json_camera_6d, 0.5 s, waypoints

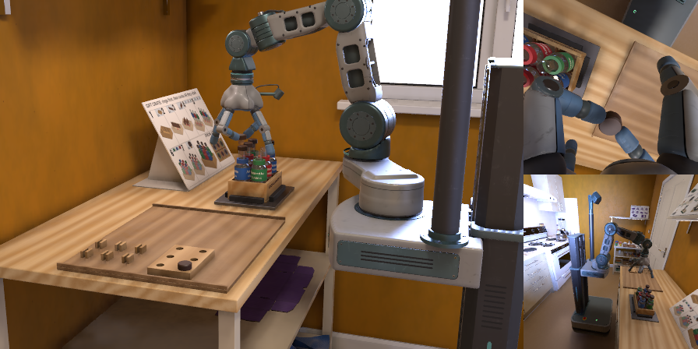R -54 -79 1676, -2 97 24, -63 17 -76, 24, tips 0 -21 126, 98 0 156, 0 22 126, -97 0 156. Base. Camera 1331, 1 -97 -25
{"arm": {"position": [-0.054, -0.079, 1.676], "rotation": [0.779, 0.166, -0.604, -0.626, 0.174, -0.760], "gripper": 0.024, "thumb": [0.000, -0.021, 0.126], "index": [0.098, 0.000, 0.156], "middle": [0.000, 0.022, 0.126], "ring": [-0.097, 0.000, 0.156]}, "base": [0.000, 0.000, 0.000]}

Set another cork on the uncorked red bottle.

{"arm": {"position": [0.005, -0.115, 1.832], "rotation": [0.704, 0.186, -0.685, -0.710, 0.160, -0.686], "gripper": 0.009, "thumb": [0.000, -0.019, 0.124], "index": [0.098, 0.000, 0.156], "middle": [0.000, 0.017, 0.123], "ring": [-0.098, 0.000, 0.156]}, "base": [0.000, 0.000, 0.001]}
